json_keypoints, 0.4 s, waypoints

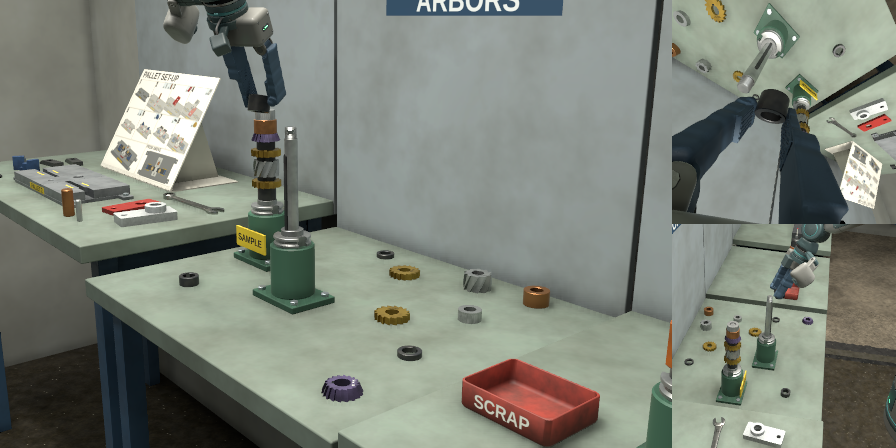R 627 10 344, 35 26 -90, -58 81 0, 34. Base. Camera 144 -1200 473, 45 86 -26, 89 -47 0
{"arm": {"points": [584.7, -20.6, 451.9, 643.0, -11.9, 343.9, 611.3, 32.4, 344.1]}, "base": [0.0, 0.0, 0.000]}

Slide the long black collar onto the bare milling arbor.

{"arm": {"points": [618.8, -80.0, 440.2, 675.5, -30.9, 343.9, 637.8, -6.9, 344.4]}}
